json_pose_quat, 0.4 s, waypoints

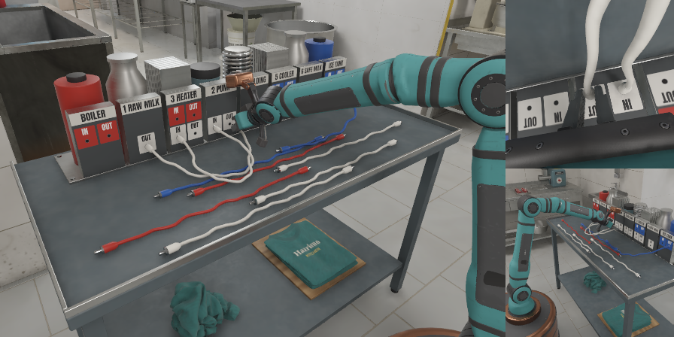R 806 423 59, 74 31 -60, -39 92 0, 16. Camera -298 642 568, 84 -21 -51, -23 -97 2
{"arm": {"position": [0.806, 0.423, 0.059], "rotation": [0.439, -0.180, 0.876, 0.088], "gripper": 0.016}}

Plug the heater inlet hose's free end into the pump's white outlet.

{"arm": {"position": [0.818, 0.427, 0.059], "rotation": [0.440, -0.179, 0.875, 0.091], "gripper": 0.000}}
